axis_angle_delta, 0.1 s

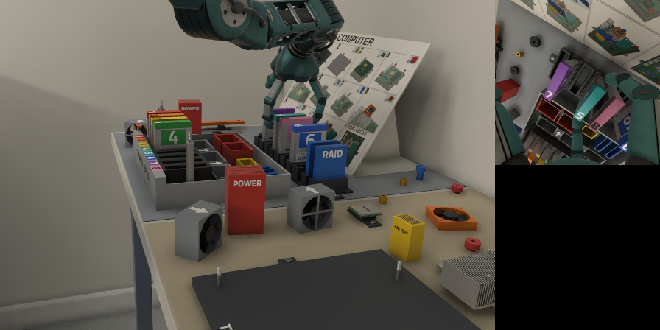R 481 398 100, -3 26 -97, 11 -96 -26, 137, tips 0 -116 131, 50 29 152, -49 29 152. Base. Camera 161 -608 331, 22 92 -32, 98 -22 3

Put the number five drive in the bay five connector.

position: 0.0 0.0 0.0; gripper: 10.8; thumb: 0.0 0.0 0.1; index: -2.4 -1.4 -0.1; middle: 2.3 -1.4 -0.1
base: 0.0 0.0 0.0
